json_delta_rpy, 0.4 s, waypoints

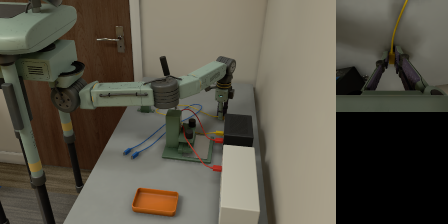R 788 301 19, 0 0 -100, 21 98 0, 14. Base. Camera 782 -1019 815, -15 84 -51, 98 18 -1

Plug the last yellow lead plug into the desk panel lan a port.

{"arm": {"position": {"x": 0.1, "y": -0.5, "z": 2.5}, "grip": 0.00}, "base": {"forward": -0.1, "left": 0.0, "turn_left": 0.0}}
